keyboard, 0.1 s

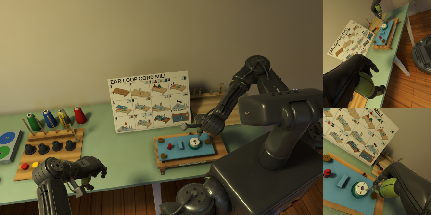R 143 834 663, 0 100 7, -6 -7 100, 0, tips 15 41 125, 16 54 126, 7 45 63, -10 43 56, -22 42 51. L -253 774 404, 1 100 0, -61 0 -79, 25, tips 15 -19 125, 15 -74 125, 7 -44 74, -10 -40 66, -21 -39 60. Base. Camera 1770, -2 71 70, 100 3 0

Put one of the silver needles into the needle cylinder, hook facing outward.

R> a1 f1 L> x1
